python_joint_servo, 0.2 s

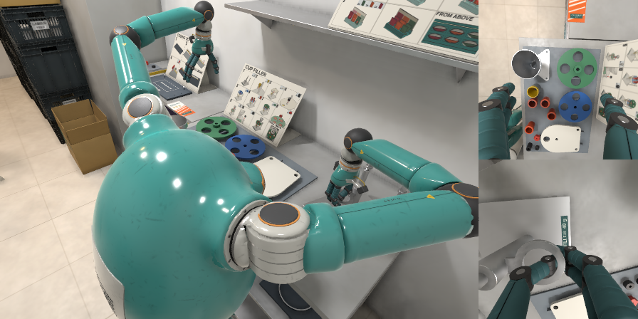R joints 92 56 -83 105 -87 80 84, 444 -150 120, 0 -2 -100, -96 28 -1, 0, tips 0 0 143, 12 -1 145, -12 -1 145. L joints 121 99 -101 85 -78 102 7, 397 537 336, -1 12 -99, 100 -1 -1, 126, tips 0 75 145, 12 -74 147, -12 -74 147. Torso joints 486. Base. Camera -203 -383 748, 53 58 -62, 76 -65 4
right.servo_j([1.597, 0.975, -1.440, 1.825, -1.519, 1.397, 1.458])
right.gripper.move(0.000)
right.move_thumb(0.000, 0.000, 0.143)
right.move_index(0.012, -0.001, 0.145)
right.move_middle(-0.012, -0.001, 0.145)
left.servo_j([2.106, 1.733, -1.764, 1.487, -1.354, 1.780, 0.120])
left.gripper.move(0.126)
left.move_thumb(0.000, 0.075, 0.145)
left.move_index(0.012, -0.074, 0.147)
left.move_middle(-0.012, -0.074, 0.147)
torso.move(0.486)
base.move(0.000, 0.000, 0.000)

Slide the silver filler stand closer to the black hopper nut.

right.servo_j([1.608, 0.982, -1.424, 1.835, -1.488, 1.410, 1.451])
right.move_thumb(0.000, 0.025, 0.124)
right.move_index(0.012, -0.022, 0.131)
right.move_middle(-0.012, -0.022, 0.131)
left.servo_j([2.100, 1.737, -1.769, 1.491, -1.353, 1.775, 0.119])
torso.move(0.488)
